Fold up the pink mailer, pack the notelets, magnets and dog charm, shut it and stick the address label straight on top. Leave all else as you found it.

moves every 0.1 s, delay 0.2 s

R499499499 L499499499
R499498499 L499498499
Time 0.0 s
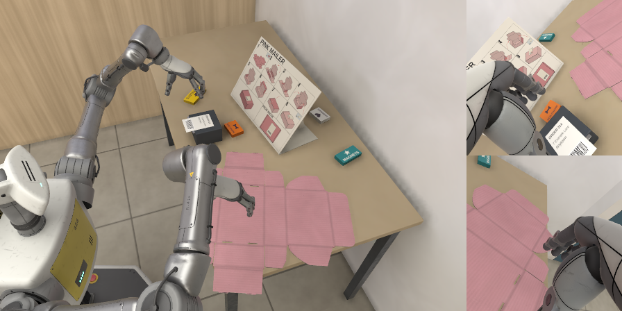C549 R496720391500600500600500500104t509490633i525612635m507613635r489613631e469681305 L456708503500600500400500500104t509510633i525388635m507387635r489387631e371719520

R499495499e500497501 L499495499e500496500
R499491499e501493501 L499491498e500492500
R499488498e501489501 L498487498e500488500
R499485498e501486501 L498484499e500485500
R499481499e500483502 L499481499e500482500
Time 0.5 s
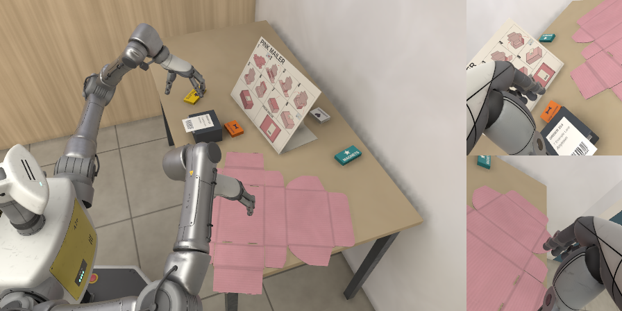C549 R497717392500600500600500500104t509490633i525612635m507613635r489613631e469677305 L456706503500600500400500500104t509510633i525388635m507387635r489387631e371716520

R499478499e500481502 L499478499e500479500
R498475499e500479502 L499475499e501477500
R499473499e499477502 L499473499e501475500
R499477499e500479502 L499476499e501478500
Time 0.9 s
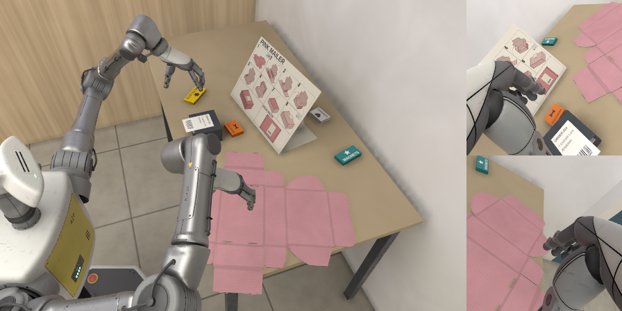C549 R497710391500600500600500500104t509490633i525612635m507613635r489613631e469671305 L456698503500600500400500500104t509510633i525388635m507387635r489387631e371710520

R499479499e500480502 L499478499e500479500
R499479499e500481502 L499478499e500479500
R499480499e501482501 L498480499e500481500
R498479499e501481501 L498480499e500481500
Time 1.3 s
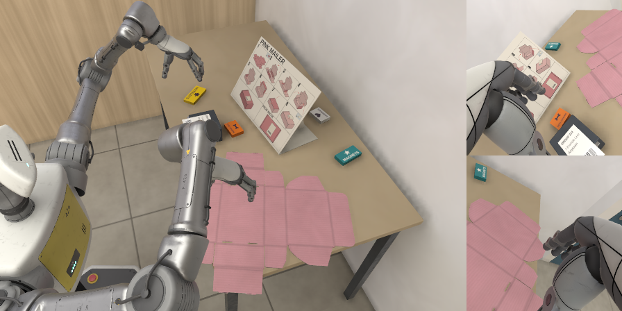C549 R497700391500600500600500500104t509490633i525612635m507613635r489613631e469661305 L456688503500600500400500500104t509510633i525388635m507387635r489387631e372700520

R498478499e501480502 L499478499e500479500
R499478499e500480501 L499477498e500478500
R499479499e500481501 L499478498e500479500
R499480498e500482501 L499480499e500481500
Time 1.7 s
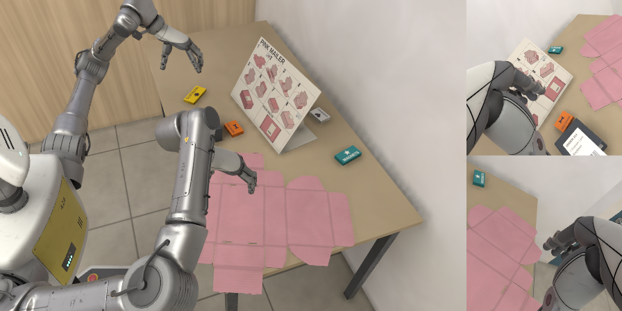C549 R496691392500600500600500500104t509490633i525612635m507613635r489613631e469652305 L456679503500600500400500500104t509510633i525388635m507387635r489387631e372691520

R499482499e501483501 L499482499e500482500
R499480499e501482502 L499480499e500481500
R499479499e501481502 L499478499e500480500
R498478498e500479501 L498477498e500478500
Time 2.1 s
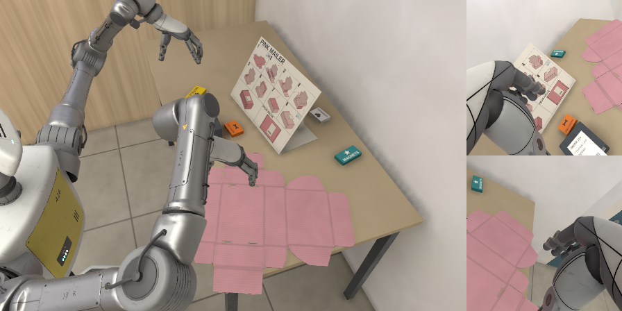C549 R497681392500600500600500500104t509490633i525612635m507613635r489613631e469642305 L456670503500600500400500500104t509510633i525388635m507387635r489387631e372680520

R498478498e500480501 L498478498e500479500
R499479499e500481502 L498479499e500480500
R499480499e501482502 L499480499e500481500
R499479499e501481502 L499479499e500479500
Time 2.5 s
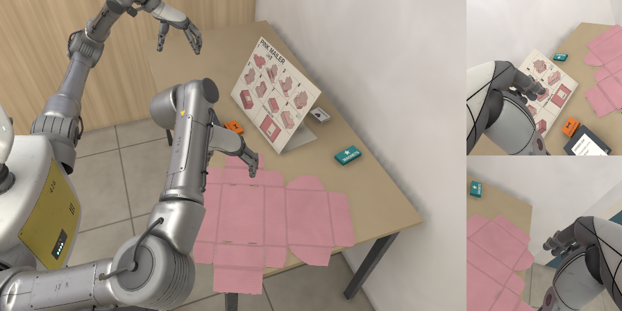C549 R496672391500600500600500500104t509490633i525612635m507613635r489613631e469633305 L456660503500600500400500500104t509510633i525388635m507387635r489387631e372671520

R499479499e501480502 L499479499e500479500
R498477499e500479502 L498477498e500478500
R498478499e500480502 L498478498e500479500
R499479498e500481501 L499478499e500479500
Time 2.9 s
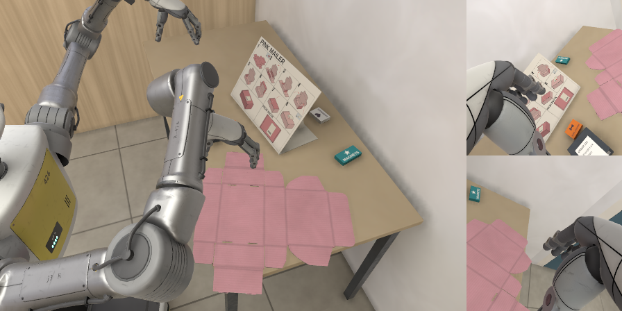C549 R497664392500600500600500500104t509490633i525612635m507613635r489613631e469626305 L456653503500600500400500500104t509510633i525388635m507387635r489387631e372664520

R499481498e501482501 L499480499e500481500
R499480499e501481502 L499479498e500480500
R499478499e501480502 L499478499e500479500
R498476499e500479502 L498477499e500477500
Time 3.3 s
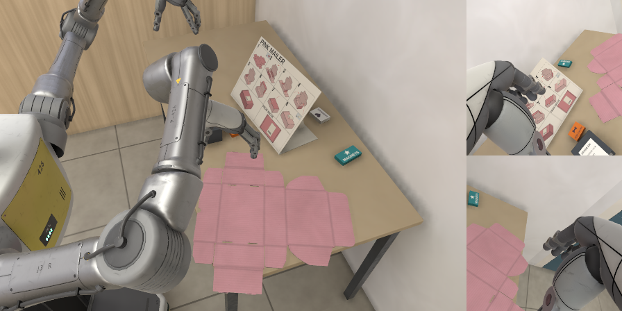C549 R497655391500600500600500500104t509490633i525612635m507613635r489613631e469617305 L456644503500600500400500500104t509510633i525388635m507387635r489387631e372655520

R498478498e500480502 L498478498e500479500
R499479498e500481502 L498479498e500479500
R499481499e501482502 L499480499e500480500
R499481499e501482502 L499480499e500480500
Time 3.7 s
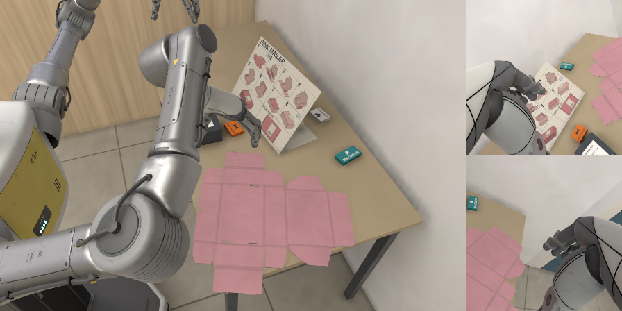C549 R497646391500600500600500500104t509490633i525612635m507613635r489613631e469608305 L456634503500600500400500500104t509510633i525388635m507387635r489387631e372646520

R498482499e501482502 L499481499e500482500
R498484498e502484501 L498484498e499484500
R499488498e502488501 L498488498e499487500
R499492499e501493502 L498492498e499492499
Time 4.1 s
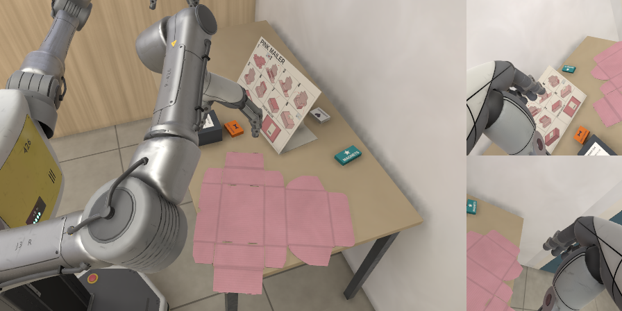C549 R497638392500600500600500500104t509490633i525612635m507613635r489613631e469599305 L456626503500600500400500500104t509510633i525388635m507387635r489387631e372638520

hold
L499497499
hold
hold
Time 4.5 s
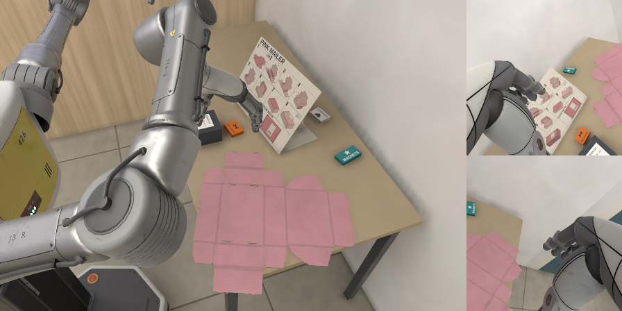C549 R497635392500600500600500500104t509490633i525612635m507613635r489613631e469595304 L456623503500600500400500500104t509510633i525388635m507387635r489387631e371634520

hold
B500502501
B501510507
B502523516
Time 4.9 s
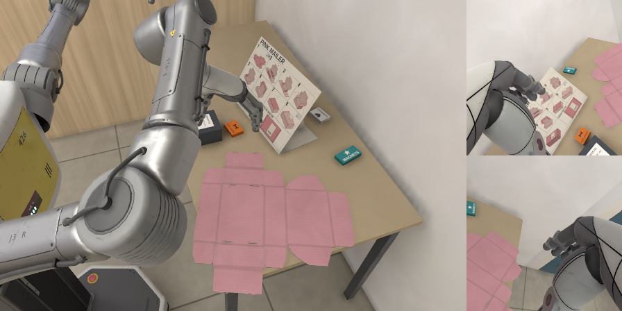C549 R497635392500600500600500500104t509490633i525612635m507613635r489613631e469595305 L456623503500600500400500500104t509510633i525388635m507387635r489387631e371634520

B502535523
B502542528
B502544530
B503541528
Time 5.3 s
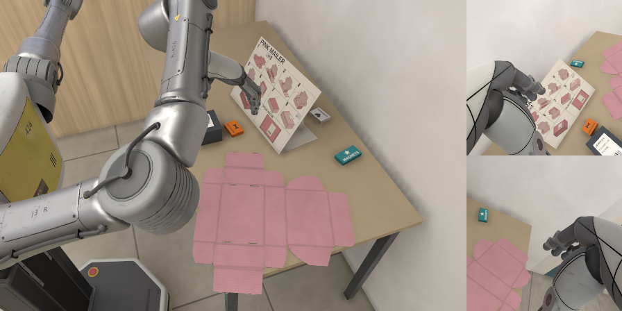C549 R496635409500600500600500505104t509490633i525612635m507613635r489613631e472595319 L450622518500600500400500495104t509510633i525388635m507387635r489387631e365634530

B502534522
B501523515
hold
hold
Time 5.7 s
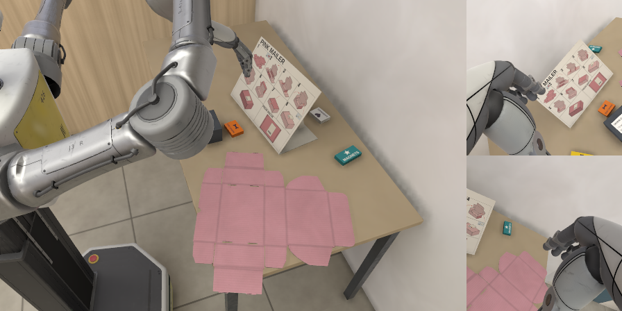C549 R492635440500600499599500513104t509490633i525612635m507613635r489613631e477595348 L437623545500600499401500487104t509510633i525388635m507387635r489387631e351634550

hold
hold
L498502505
hold
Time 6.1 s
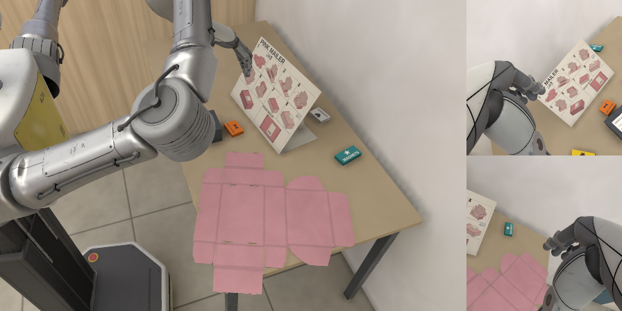C549 R493635437500600500599500513104t509490633i525612635m507613635r489613631e477595348 L437622542500600500401500487104t509510633i525388635m507387635r489387631e351634550

hold
hold
hold
hold
